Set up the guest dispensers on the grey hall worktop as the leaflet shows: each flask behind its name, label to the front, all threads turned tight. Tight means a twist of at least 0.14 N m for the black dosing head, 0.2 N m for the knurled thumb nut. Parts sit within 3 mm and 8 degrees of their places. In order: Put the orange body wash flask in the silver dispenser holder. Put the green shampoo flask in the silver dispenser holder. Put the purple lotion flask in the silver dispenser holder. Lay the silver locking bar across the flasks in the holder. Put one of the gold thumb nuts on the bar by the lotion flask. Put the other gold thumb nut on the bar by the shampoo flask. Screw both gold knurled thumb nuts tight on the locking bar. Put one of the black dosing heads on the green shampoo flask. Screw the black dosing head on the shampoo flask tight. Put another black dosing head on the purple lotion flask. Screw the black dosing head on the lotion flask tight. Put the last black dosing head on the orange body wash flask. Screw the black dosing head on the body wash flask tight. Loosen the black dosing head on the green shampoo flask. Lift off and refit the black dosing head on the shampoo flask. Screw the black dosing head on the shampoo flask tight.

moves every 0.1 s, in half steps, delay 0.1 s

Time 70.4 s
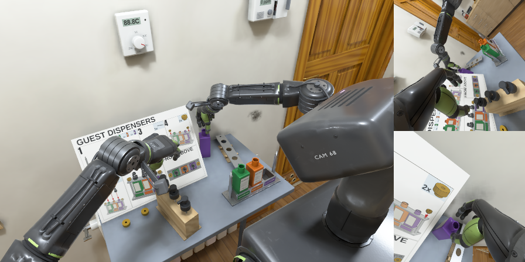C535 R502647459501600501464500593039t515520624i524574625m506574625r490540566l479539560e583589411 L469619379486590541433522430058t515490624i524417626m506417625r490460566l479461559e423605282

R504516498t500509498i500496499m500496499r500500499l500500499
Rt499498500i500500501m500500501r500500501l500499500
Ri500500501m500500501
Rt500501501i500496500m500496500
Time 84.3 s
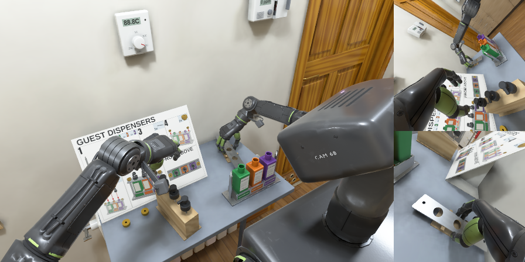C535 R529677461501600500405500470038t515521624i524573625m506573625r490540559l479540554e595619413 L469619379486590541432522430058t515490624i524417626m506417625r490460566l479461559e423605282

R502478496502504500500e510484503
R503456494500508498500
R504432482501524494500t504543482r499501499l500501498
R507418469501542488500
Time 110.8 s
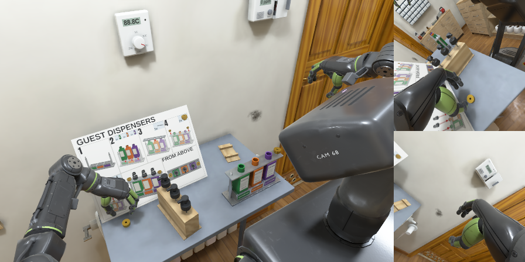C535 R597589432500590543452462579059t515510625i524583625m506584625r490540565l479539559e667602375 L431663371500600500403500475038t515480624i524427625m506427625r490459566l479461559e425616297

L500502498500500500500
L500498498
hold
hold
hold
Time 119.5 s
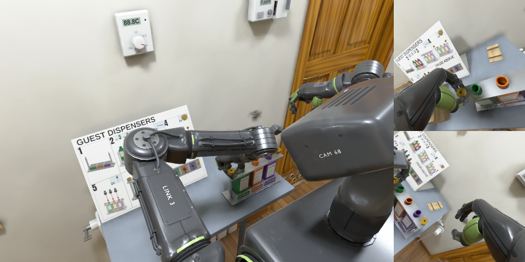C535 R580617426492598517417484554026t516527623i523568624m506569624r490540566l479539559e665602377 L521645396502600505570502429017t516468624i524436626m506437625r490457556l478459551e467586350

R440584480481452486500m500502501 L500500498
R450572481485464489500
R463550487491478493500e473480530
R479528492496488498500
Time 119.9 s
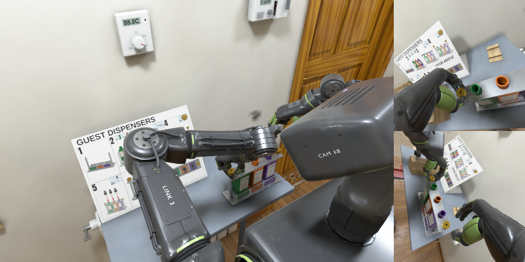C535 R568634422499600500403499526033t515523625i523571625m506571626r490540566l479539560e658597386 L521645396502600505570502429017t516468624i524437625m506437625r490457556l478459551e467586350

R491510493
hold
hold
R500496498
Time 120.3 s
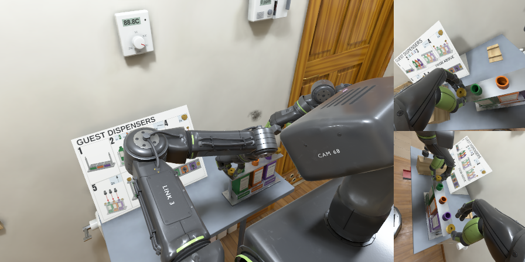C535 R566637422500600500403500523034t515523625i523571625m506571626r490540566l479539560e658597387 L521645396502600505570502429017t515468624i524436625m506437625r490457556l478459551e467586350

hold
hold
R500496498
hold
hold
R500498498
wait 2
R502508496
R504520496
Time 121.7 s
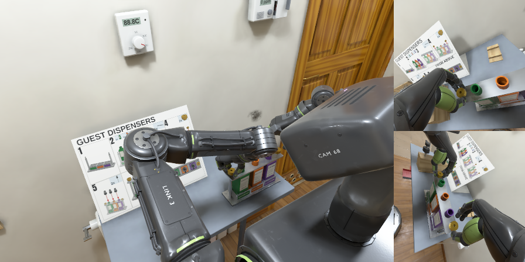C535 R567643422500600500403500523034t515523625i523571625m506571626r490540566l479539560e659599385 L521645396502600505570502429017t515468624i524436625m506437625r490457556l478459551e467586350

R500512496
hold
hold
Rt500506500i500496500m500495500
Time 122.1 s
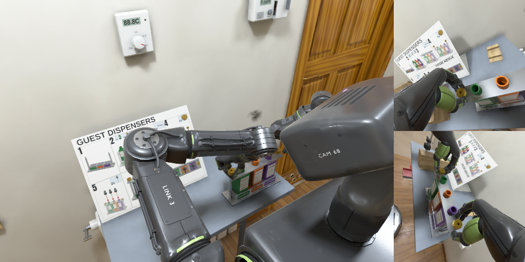C535 R568646422500600500403500523034t515523625i523571625m506571626r490540566l479539560e659599385 L521645396502600505570502429017t515468624i524436625m506437625r490457556l478459551e467586350

Rt500507500i500490500
Rt500506500i500495500m500494500
Rt500504500i500495500m500494500
Rt500504499i500498499m500498499
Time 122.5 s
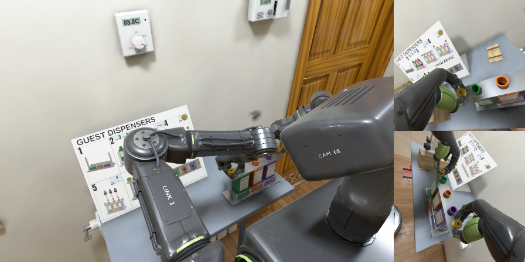C535 R568646422500600500403500523021t515529625i524565626m506564626r490540566l479539560e659599385 L521645396502600505570502429017t515468624i524436625m506437625r490457556l478459551e467586350

Rt501510497i499495499m500497498r500500497l500500498
Rt501516495i499492498m500495497l501500497
Rt501516494i499491497m500494497r500500497
Rt501517494i499489496m500492497r500500497l501501497
Rr500500497
R498496498t502518494i498489497r500500497l500500498
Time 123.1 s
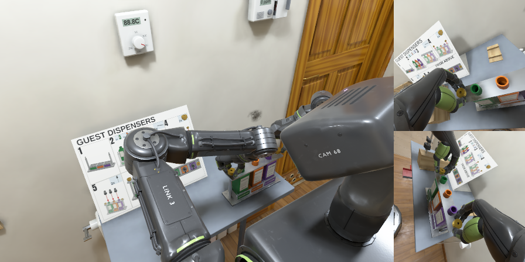C535 R568646422500600500403500523017t515532624i524564625m507563624r490540562l479540556e659599385 L521645396502600505570502429017t515468624i524437625m506437625r490457556l478459551e467586350

Rm499493498r500500497l500500498
Rt502519494l500500498
R498496498500502500500r500501497l500501498 L500498498500502500500
R498496496500514500500 L502498500496516502500t503483495i497512496m500508497
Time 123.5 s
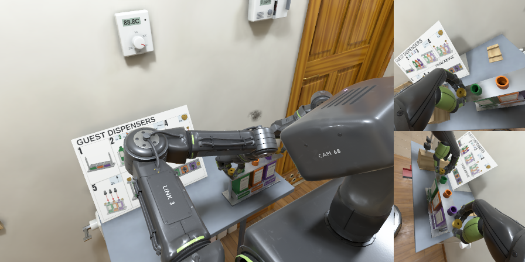C535 R568646422500600500403500523017t515531624i524564625m506562625r490540559l479540553e659599385 L521645396502600505570502429017t515468624i524436625m506437625r490457556l478459551e467586350

R499496492500526500500 L502500502492534503500
R499498492500536498500r499501499l500501499 L502500500494564503500e460496476
R499498494500544498500 L502500498498592502500
R499498494500548500500 L500500496498606498500
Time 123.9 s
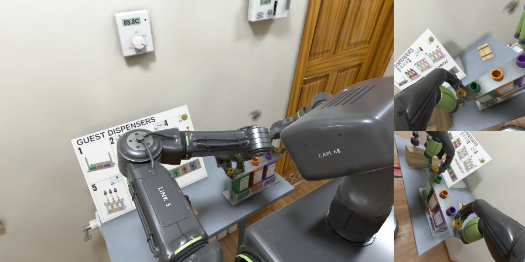C535 R567646421500600500410500544017t513531624i523564625m506563625r490541557l478541552e660600384 L521645397500600500541500409017t515469624i523437625m506437625r490457556l478459551e458585345

R499498494500548500500t505519494r500502499l500501499 L501500494498608498500e423524445
R499498494500546500500 L503500494500600498500e444510453
R499498494500542500500 L503500494500590498500
R499498494498540498500 L503500494500582498500
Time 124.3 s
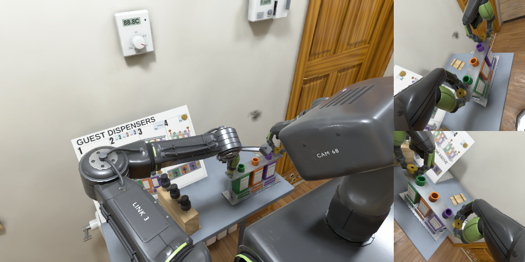C535 R567646421499600500431499572017t513531624i523564625m506563625r490543556l478542551e659599385 L521645397499600499466499406017t515469624i523437625m506437625r490457556l478459551e446589335

R499500494498540498500t506519494 L503500494500580498500
R499500494500540498500 L503500494500578498500t505481494i499510497
R499500494500542498500 L500498496500580498500e501566512
R499500494498546500500 L500498496500586498500
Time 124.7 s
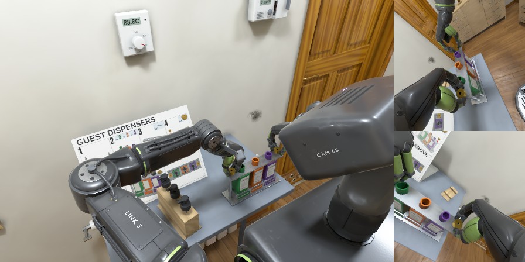C535 R567646421500600500456499590017t514532624i523564625m506563625r490543556l478542551e654596390 L521645397499600500419499441017t516470624i523438625m506438625r490457556l478459551e444598335

R498500496498550500500t506518494e455474534 L501500494498590498500
R499500494500556498500 L503500492498598500500t498482494m501502499
R499500494500560498500 L503500490498602500500t495485495i498511496m501498500
R498500496498558498500 L503500490498582500500t494487496i498510497m501496501
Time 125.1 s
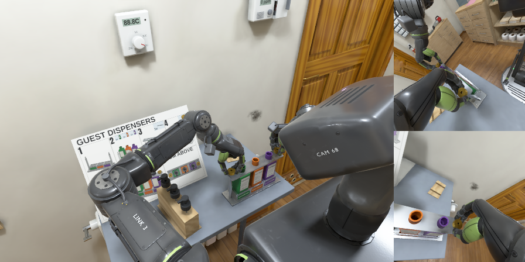C535 R567646421499600501494499600017t515531624i523564625m506562625r490543556l478542551e644591397 L521645398500600501400500505015t521469624i524435626m505443624r490457556l478459551e453607344

R498500496498548498500e449474529 L503500490498554502500t494489496i499509497
R498500496500526498500 L501498494498526502500t498488496i499509497m501501500
R498500496500508498500 Lt501485495i498509497m500503499
L500498496500502502500t503482495i498510497m500504499
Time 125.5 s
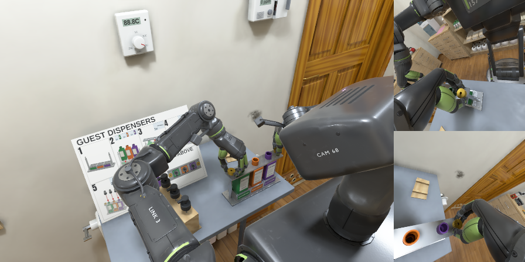C535 R567646421499600501521499598017t515531624i523564625m506562625r490543556l478542551e638587401 L521646397501600500407501538017t514470624i524437625m506438624r490457556l478459551e459608348

Lt502483495
Rt503513496i499492498m500496498 Lt502487496i499507498m500503499
R496498498498498500500t501504499i500498499m500499499 L498498496500498500500t500496499i499502499m500501499
R496496498498492500500t500499500i500501500m500501500 L496498496500494500500t500501500i500498500m500498500
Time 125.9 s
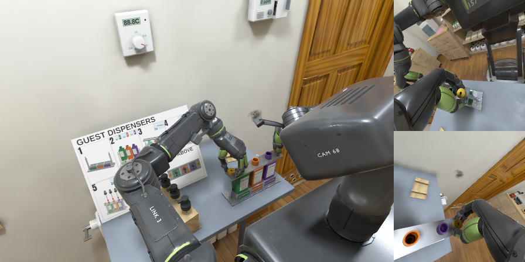C535 R567646421500600500521500598017t515531624i524564625m506563625r490543556l478542551e638587401 L521646397500600500407500538017t515470624i525438625m505439624r490457556l478459551e459607348

R496494498500480500500t500497500i500503500m500503500 L496492496500482500500t500503500i500496500m500496500
R496490498500460500500t501494500i500505500m500505500 L496488496500466500500t500505500i500495500m500494501r500500501
R498488496500430500500t501494500m500506500r500499502l500499501 L496486496500446500500t500505500i499495500m501493501r500502504l500501504e459484470
R503488494502408500500t500496500i500502500r500498506l500498503 L498490496500428500500t500503500i499497500m501496501r500501503l500501503e451478463
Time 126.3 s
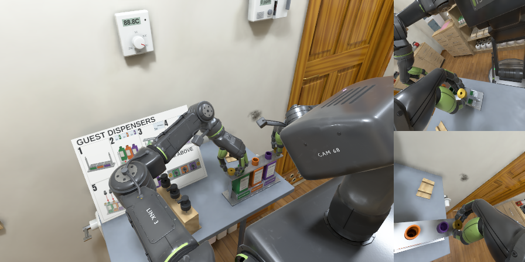C535 R566645421500600499498501600027t515526624i524568625m506567625r490543556l478542551e646591396 L521644397500600500402500519026t514474624i524433625m505434625r490458557l478459551e453606344

R505492494502404502500t500499500r500498504l500498505 L501492494500424500500r500503504l501502505e456476460
R502496496502406502500m501500501r500499506l501499503 L503496494500426500500t501500500r500501505l501501504
R500496500502410502500r500499505l502498503 L500500496500426500500l501501504
R500498500500414502500r500499505l501499503 L498500498502428500500r500499503l500500502
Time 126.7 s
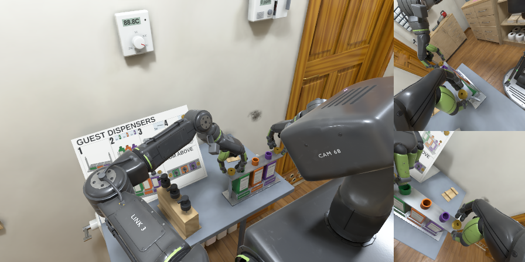C535 R567644421501600500433500574031t515524624i524570625m506570625r490541562l478540555e659598386 L521643396500600500407499464030t515476624i524431625m506431625r490460563l479461557e445600336

R502498498500416502500r500500502l501499503 L498498496502428500500r500500502l500500502
R502498498500418502500r500500501l500500502 L498498496500424500500l500500501
R502498498502416500500 L500498496500422500500r500500501
R500498500502414500500l500501501e471486531 L502498496500418500500
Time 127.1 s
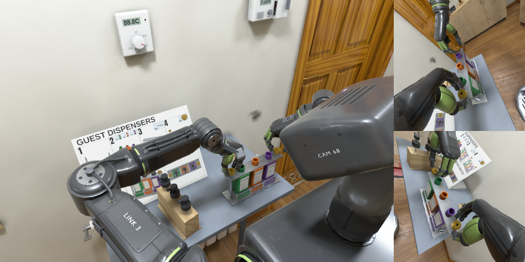C535 R568644421500600499402500520031t515524624i524570625m507570626r490540566l479539559e658599386 L521643396499600500440500420030t515476624i524431625m506431625r490460565l478461560e444591334

R500498500500412502500 L500498498500414500500e532478527
R500498500500410502500l500500501 L500498500500408500500
R500498498502408500500e441482549 L500498500502402500500
R498500498502406500500 L500498498502400502500
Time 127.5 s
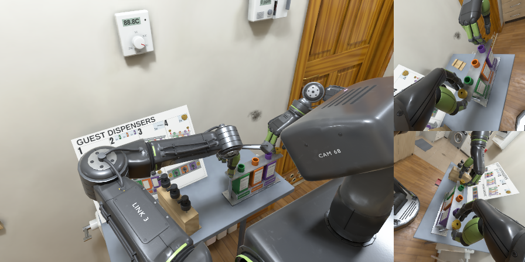C535 R568644421500600499411500455031t515524624i524569625m507570626r490540566l479539560e648596396 L521643396500600499503499400030t515476624i524431625m506431625r490460566l478461560e453586342

R498502498502406500500 L500502498500398502500e585484554
R498506498502420500500t500505500i500495500m500494500 L500506498500410500500t500495500i500504500m500505500
R498508498500442500500 L500508496500432502500
R498508496500476498500t500505500i500495500m500494500 L501508494t500495500i500504500m500505500
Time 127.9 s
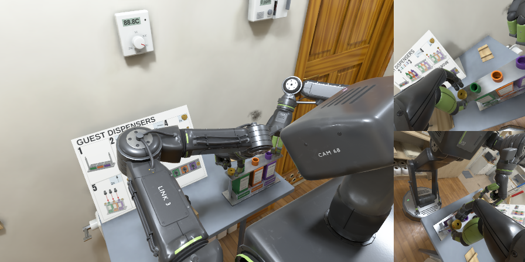C535 R568645422499600500455500410026t515526624i524567625m507567626r490540566l479539560e635594404 L521644397500600501566500425026t515474624i524433625m506434626r490460566l478461560e468585351

R500502496500512498500t500504500i500496500m500500499e509498495 L500504496500508500500t500501500i500504500m500504500
R502500496500552498500t500504499i500498499m499496498l500500499 L498500496500550500500t500496499i500501500m500502499
R500500496500588498500t501513496i499494498m499491497r500500498l500500498 L499500494498584500500t501486496i499504498m500506497r500500498l501500498e433500462
R498498498502608500500t502520493i498491497m499487495r500500497l501500497 L501500494498602500500t502477493i499509497m499510496r500500497
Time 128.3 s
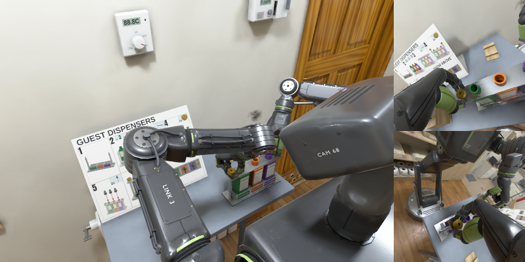C535 R568646421501600499439500421019t515530624i524563625m507566625r490540566l478539559e643595400 L521645397500600500552500415020t515471624i524435625m506437625r490460566l479461560e461585347

R496502502502614500500t503522492i498491497m498486495r500500497l501501497e576512441 L500498496498606498500t502478492i498512496m499512495r500500497l501500497
R494504503500610498500r500500497 L498498498498602496500t502481493i498513496r500500497e433516447
R496504504500600498500t503520492r500500497l501501498 L498498498500592496500t501482493m500513494r500500497l501500497e454508458
R498502502502592500500m498485493r500500497l500500498 L500498498500584498500r500500497
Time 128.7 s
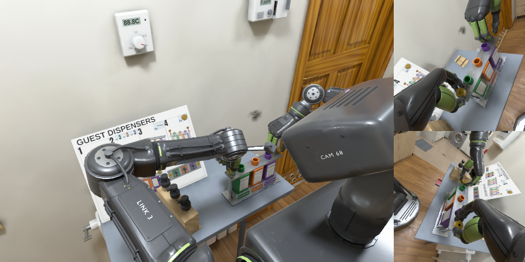C535 R568646420500600499401500489015t517532624i523560624m507564626r490540562l479540556e656598388 L521645396500600500478499402016t517467623i523435625m505437625r490460562l479461556e447588336

R500502500502586500500t499519493i499492497m499487494r500500497l500500498 L500498498500580498500r500500497l500500498
R500502500500582500500 L500498496500578498500t499481493m501511495r500499497l500500498
R500502502500580498500t497519493r500501497l500501498 L500498498500576498500
R500502500500582498500 L500496498498578498500l500499498e504576516
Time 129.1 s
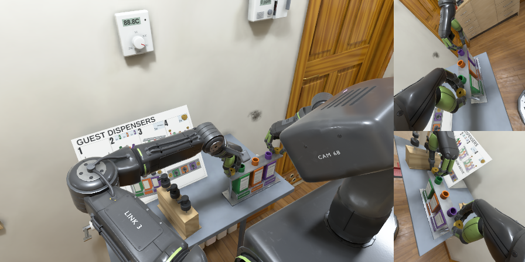C535 R567646421500600499414500550015t519533623i523560624m506564625r490540559l479540554e660600384 L520646397499600501427500432016t516468623i523436625m505437625r491460558l479461553e443595334

R500502500500586498500 L500496498500580500500r499499499
R502502500500590498500t497519493r500501499l500501499 L500496498500584500500t498487496i499509497m500508497r499499498e535570535
R504502500500598498500e436484558 L502498496500594502500t496486495i498511496l500499499
R504502500500602498500t497515495i499494498m500490496 L503498494498598502500t495489496i499510497m501503498r500499499e567512556
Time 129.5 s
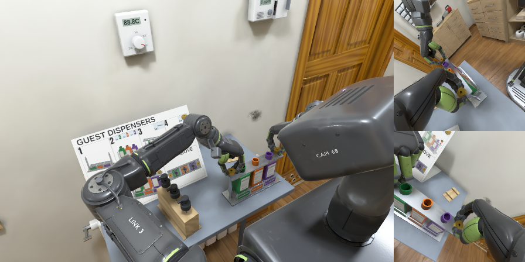C535 R566646421500600499462500592015t518532623i523560624m506564625r490541557l478541552e651596393 L520646397501600501401501486015t520467623i524434625m505441624r490459556l479460552e450609342

R504502500500584498500t499505499i500498500m500497499 L503498494498582502500t498496499i499504499m501500499r500500501
R504502498500552498500t500499500i500501500m500501500r500499500l500499501 L503498492500552502500t500501500i500499500m500498500l500501501
R504496496500510498500t500498500i500504500m500504500 L501492494500510504500t501503500i500497500m500498500
R503492494500472498500t500497500i500505500m500505500 L501488494500472504500t501504500i500495500m500496500e481484488
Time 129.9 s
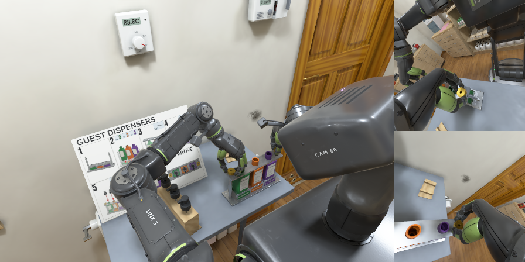C535 R566646422499600500511500599018t518530624i523561624m507565625r491541557l478541552e641593400 L521645397501600500406501534019t518470624i524433625m505438625r490459557l478460552e458609348

R503488494502436500500 L499488494500436502500i500497500
R501488494502410500500e576526443 L499490494500412502500i499500500
R498490496502402500500 L499492494500408500500i500502500
R498494498502406502500 L498496496502412498500t499501500i500501500m500498500r500500502l501500502e456458456
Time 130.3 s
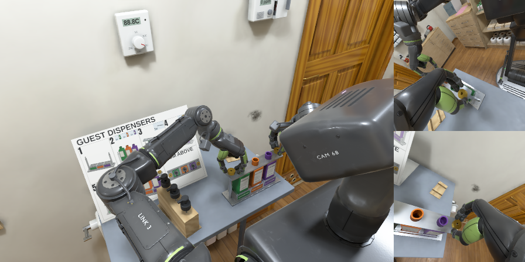C535 R567644421501600500460501592026t518527624i524566624m507569625r491540557l478541552e655598390 L521643397499600500401499484025t519473624i523430625m505435625r490459557l478460552e447604339

R500496498502410502500 L498500498502416500500t498502500m501497500r500500504l501500503
R502496498502414502500t499499500r500500503l500500502 L500498496500420500500t497502500r500501503
R502496500500418502500t498498500i500502501r500499504l500500503 L502498496500420498500t497502501m501498501r500500502
R500496500500418502500t498498500i500503501l500500503 L500498496500420498500r500500502l500500502e512442499
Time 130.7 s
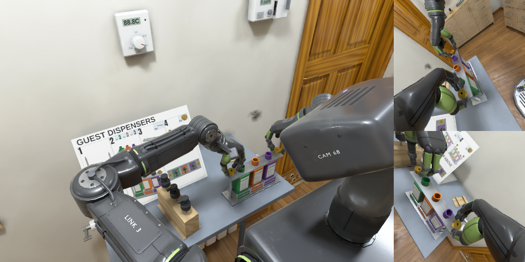C535 R568644421501600500412501547026t517527624i523566624m507569625r491540559l478541553e660601385 L521643396499600500430499429028t517474624i524431625m506432625r490459561l479460555e443593334

R498498500502416502500r500500502 L500498496500420500500r500500502
R500498500502414502500t499499500r500500502l500500502 L500498498500418500500r500500502
R500498498500406500500e456486544 L500498498500410500500r500500502l500500502
R500498498502394500500i500501500r500500502l500500502 L500498500500398502500r500500502
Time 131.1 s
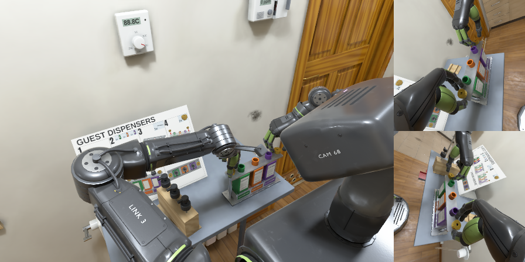C535 R568644421500600500401500484029t516525624i523568625m507569625r491540562l478541556e653599391 L521643396500600500484500401030t515475625i524431625m506431625r490459563l478460557e450584338

R500500500502386502500t499499501r499501504l501499503e424484561 L500500500502390502500r500500502e587474558
R500504500500384500500t499501501i500499501m500498500 L500504498502390502500t500497500i500502500m500503500r500501502l501501502
R498506498500406500500t500504500i500497500m500495500r500500502 L500506498500410502500t500494500i500504500m500505500
R498510496500438500500t500506500i500496500m500495500 L500508496500438500500t500494500i500504500m500505500e556502529
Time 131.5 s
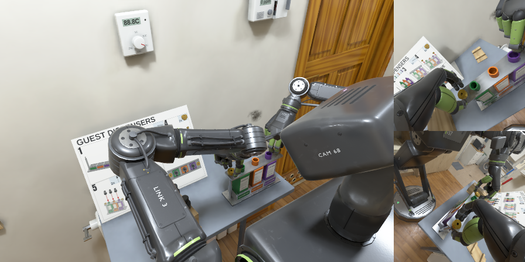C535 R568645422500600500445499416028t515525625i523569626m507568625r490540566l479540560e637597403 L521644397500600501559500419027t515474625i524432625m506433626r490460566l479461559e467581349

R498506496502480498500t500506500i500495500m500498500 L501506494500478500500t500499500i500504500m500505500
R500500496502518498500i500496500m500501500 L501502494498518502500t500497499i500501500m500501499
R500498496500558498500t500505498i500498499m500496499e545498474 L498500496498558500500t501487496i499504499m500505498r500500498l500499498
R500500496500594498500t502514495i499495498m499492497r500500497l500500498 L498500496498590500500t502478493i499509497m499509496r500500497l501500497
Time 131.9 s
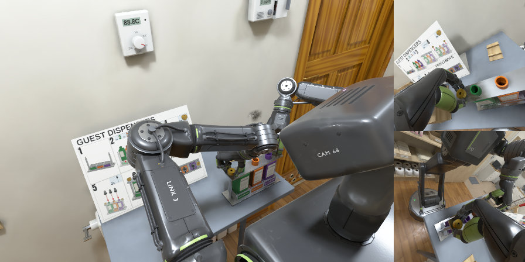C535 R568646421500600500450500413021t514530625i524565626m507566626r490540566l479540560e639597402 L522645397500600500563500422020t515471624i524435625m506436625r490460566l479461560e465581348

R498500498500612500500t504519493i499493497m498488495l501500497 L499500494500604500500t502475491i498511496m499511495r500500497l501500497e416516450
R494502501500616500500t503519493i499493497m497488495r500500497 L498500496500608498500t501478492i498512496m500512495r500500497l501500497
R494506503500610498500t503520493i499493498m498486495r500500497l501500498 L498500498498602498500t501479492i498513496m500513495r500500497e434516450
R496504502500598498500i499492498r500500497l500500498 L498500498498590498500r500500497l500500498e457506462
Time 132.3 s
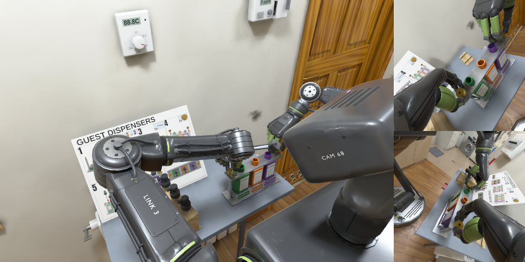C535 R568646420500600499403500476015t517534623i523561624m506566625r490540563l479540557e655600390 L521646396499600500490500400016t516467624i524436625m505436625r490460562l479461556e449585337

R498502502502588500500t499519493m499487495r500500497l500500498 L498498498498582498500t500479492r500500497l500500498
R498502502502584500500t498519493r500500497l500500498 L500498498498578498500
R500502502500580498500t497520493l500501498 L500498498498574498500r500499497l500499498
R500502502500578498500 L500498498498574498500e493558507
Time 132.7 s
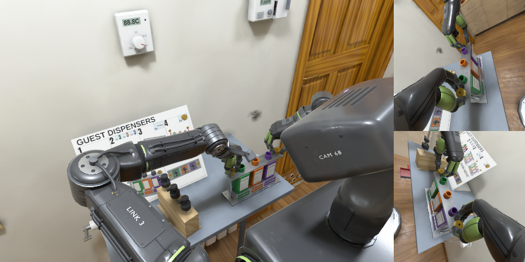C535 R567646420500600500409500541014t519534623i524561624m505564625r491540559l479540554e660601384 L521645396499600500435499424016t516467624i524436625m505437625r490460559l479461553e444590334

R500504502500582498500t496519493r500501498l500501498 L500498500500578498500t500480492i498511496m501512495e502590518
R502504502500586498500 L500498500500580498500t500481493r499499499l500499499
R502504502500590498500 L500498500500584500500t498487496i499508498m501507498
R504504502500600498500t496519493i499494498r499501499l500501499 L502498496500596502500t495486495i498511497m501506497r500499499l500499499
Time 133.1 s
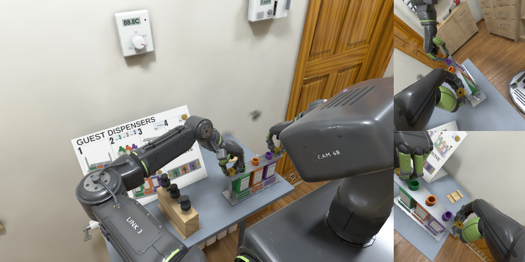C535 R566646421500600499449501586014t518534623i524560624m505564625r491541557l478541552e654598390 L520646397501600500404501472014t520467624i524435625m505440624r490459557l478459552e447605339

R504504500500600498500t497513496i499496499m500492497 L503498494500598502500t495491497i499508498m501502498
R504504500500578498500t499503499i500499500m500498499r500500501l500499500 L503500494498576502500t499498499i499503499m500500499
R506502499500550496500t500499500i500502500m500502500r501499501l500499501 L503500494500550504500t500502500i500499500m500498500r500501501l500501501
R506502497500524496500t500497500i500504500m500504500 L503498494500524504500t502503500i500497500m500498500
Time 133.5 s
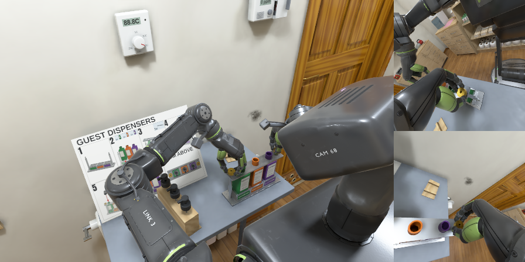C535 R566646421499600500510500600015t519532624i524560624m505565625r490541557l478541552e640595401 L520646397502600500405501532017t518468624i524434626m504438625r490458556l478459551e458608348

Rt499496500i500505500m500505500 L500498496t501506500i500495500m500494500
Rm500503500 Lt498506500i500496500m501493500r500500503l501502502
Lt497505500i499500499m501494500l501501505
R496498498 Li499501500m501498501r500500507
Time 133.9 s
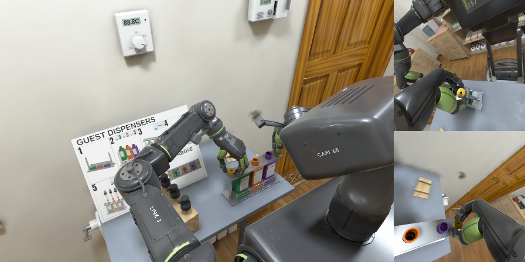C535 R567646421500600500516500599025t518528624i524566624m505569625r491540557l478541552e639595402 L521646397500600500408500538029t518475624i524429626m505432625r490460559l478461553e459608349

Rt499498500i500501500r500499502l501499502 Lt498501500m501500500l500500503
R496498498t498497500i500502501m501500500r499501505l501498503 L496500498l500500503
R494500497t497497500i500503501r499501505l501499505 L494500495r500500502l500500502
Rt498498501r500499503
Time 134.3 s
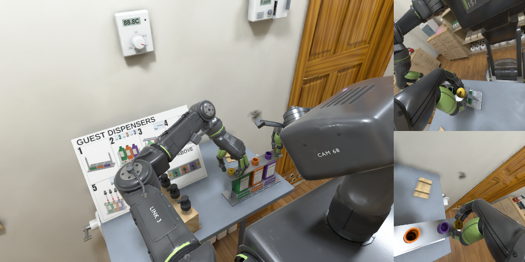C535 R567646421500600500516500599028t517526624i524567625m506569625r490540561l479539555e638595402 L520646397500600500408500538031t516476624i523430626m506431625r490460565l478461558e459608348

Rr500499503l500500503 Ll500500501
Rr500500502
Rr500500502l500500502
R500494496500490500500r500500502 L500494498500490500500
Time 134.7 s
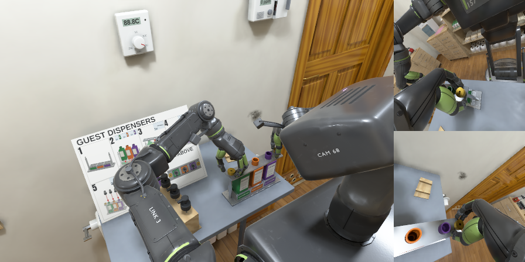C535 R566647421500600500516500599030t516524625i524569625m506569625r490540565l479539559e638595402 L520646397500600500408500538031t516476624i523430626m506431625r490460566l478461559e459608348

R500488496500474500500 L500490496500474500500
R500486496500448502500i500501500r500501501 L498488496502450500500e460490472
R501488494500418502500 L499488494502422500500e442480456
R501490494502404502500 L501490494500408500500
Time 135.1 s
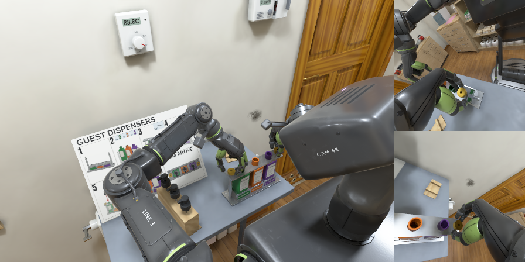C535 R566645421500600499477501597030t516524625i524569625m506569625r490540566l479539560e649597395 L520644397499600500400499502031t516476624i523430626m506431625r490460566l478461560e451605342

R500492496502404502500 L503494494500410498500e454464456
R502496498502410502500 L500498496502414498500
R502498500502414502500 L498500496500416500500
R500498500500416502500 L500500496500420500500e494444483
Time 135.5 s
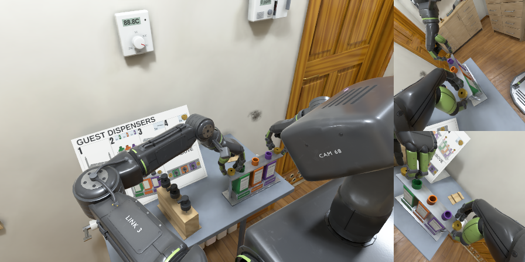C535 R567644421501600500420501560030t516524625i524570625m506569625r490540566l479539560e659601385 L520644396499600500420499440031t516476624i523430626m506431625r490460566l478461560e443596334

R500498498500416502500 L500498496500422500500e504458496
R500496498502416502500 L500496496500420500500e511484509
R500496500502414502500 L500496498502416500500
R500498500500408500500e462488539 L500498498502410500500
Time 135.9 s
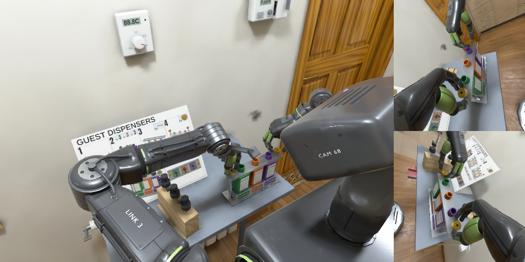C535 R567644421500600500400500500030t516524625i524569625m506569625r490540566l479539560e656601388 L520644396500600500469500405031t516476624i523430626m506431625r490460566l478461560e446590336

R500498498500396500500 L500498498500400500500
R500498498502388500500 L500498500500394500500
R498504498502384500500e418492561 L500502500500390502500e589484561
R498506498500396500500t499506499i500496500m500496500 L500504498500400502500t499496501i500506500m500504501
